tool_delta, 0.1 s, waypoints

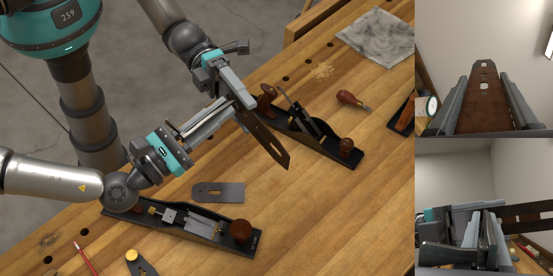R 4 667 572, 79 -30 53, 60 20 -78, 11. L 45 677 565, 47 -3 -88, 3 -100 5, 52. Camera 1080, -3 79 61, 100 4 0

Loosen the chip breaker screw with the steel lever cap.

R501499501500500500489 L500501500499501500490
